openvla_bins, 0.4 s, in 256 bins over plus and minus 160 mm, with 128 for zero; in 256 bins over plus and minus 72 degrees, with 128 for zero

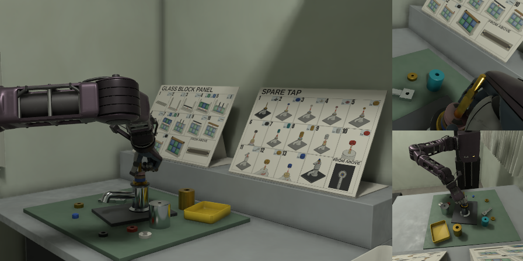R -163 128 1307, -31 91 27, 48 -10 87, 17, tips 14 18 90, 14 58 91, 5 37 59, -8 34 53, -17 32 48. Camera 1202, 1 -99 -11

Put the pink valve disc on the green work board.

128 102 125 128 128 128 4 129 127 129 128 130 129 128 128 125 128 128 126 128 128 127
